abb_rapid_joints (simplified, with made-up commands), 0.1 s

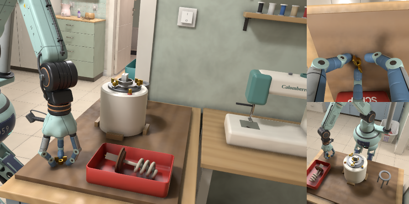R joints 26 27 108 8 36 -92, 398 -212 31, 0 0 -100, 51 86 0, 31, tips 0 -23 147, 20 12 147, -20 12 147. Torso joints 198. Base. Camera 760 -838 494, -16 92 -36, 97 21 10
MoveAbsJ [26.4,26.9,108.1,7.8,35.8,-91.7], v10, fine, tool0;
g_MoveTo 30.6;
Set_thumb [0.0,-23.0,146.7];
Set_index [20.3,11.7,146.6];
Set_middle [-20.2,11.8,146.5];
Set_torso [197.9];
Set_base [0.0,0.0,0.0];

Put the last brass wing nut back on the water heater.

MoveAbsJ [26.4,26.9,108.2,7.8,35.7,-91.6], v10, fine, tool0;
g_MoveTo 27.5;
Set_thumb [0.0,-17.0,146.8];
Set_index [15.3,8.7,146.6];
Set_middle [-15.4,8.7,146.5];
Set_base [0.1,-0.1,0.0];
